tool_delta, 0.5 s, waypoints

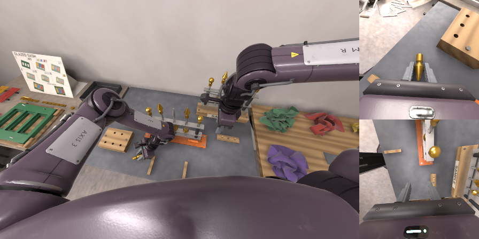R 166 438 258, 0 100 0, 20 0 98, 43. L -240 712 210, -63 74 -22, -33 0 94, 27. Base. Camera 1580, 0 83 55, 100 0 0

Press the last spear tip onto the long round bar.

R501500500499500500500 L513500485500479500474 B500500500
